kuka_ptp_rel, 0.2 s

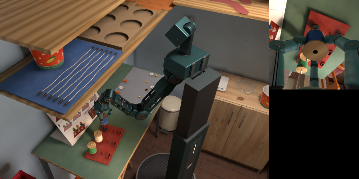R joints -61 29 112 -26 -107 -154, 337 362 1024, 0 0 -100, -94 -33 0, 46, tips 0 -29 152, 29 17 152, -28 16 152. Torso joints 722. Base. Camera -610 916 2223, 56 -50 -66, -66 -75 1

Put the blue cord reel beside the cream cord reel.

PTP_REL {A1 0.03, A2 -0.53, A3 -0.18, A4 0.11, A5 0.65, A6 0.31}
GRIP(32.0)
